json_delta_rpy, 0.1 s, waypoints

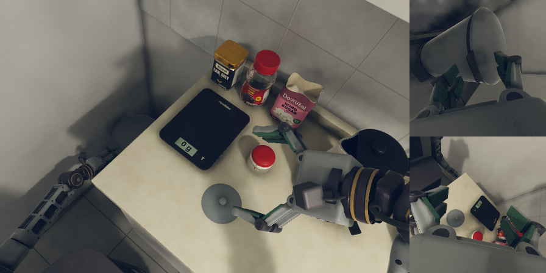R 518 -107 1196, -9 76 -65, 87 38 32, 112. L 561 447 372, 86 1 -50, 50 -2 86, 76. Camera 321 -118 1607, 42 22 -88, 61 -78 10

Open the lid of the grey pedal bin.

{"right": {"position": {"x": -0.1, "y": 0.3, "z": 0.1}}, "left": {"position": {"x": 22.2, "y": -1.0, "z": -1.7}, "rotation": {"roll": -0.1, "pitch": 0.3, "yaw": 0.4}}}
